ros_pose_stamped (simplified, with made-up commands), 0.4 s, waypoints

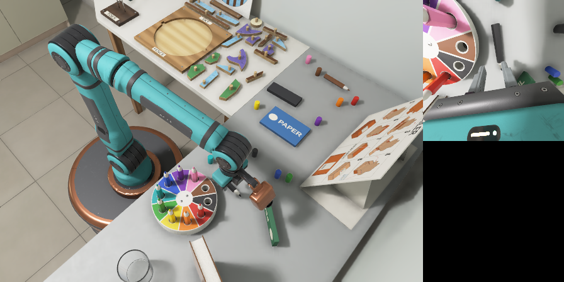R 572 -79 79, -2 5 -100, 38 92 4, 34. Base. Camera 704 -513 1027, -22 50 -84, 92 39 -1
pose: {position: {x: 0.5718, y: -0.0794, z: 0.0788}, orientation: {x: -0.195, y: -0.980, z: -0.023, w: 0.017}}
gripper: {position: 0.0340}
base: {forward: 0.0000, left: 0.0000, turn_left: 0.000}

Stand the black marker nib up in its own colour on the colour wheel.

pose: {position: {x: 0.5801, y: -0.0703, z: 0.0541}, orientation: {x: -0.219, y: -0.973, z: -0.019, w: 0.068}}
base: {forward: 0.0000, left: -0.0001, turn_left: 0.000}
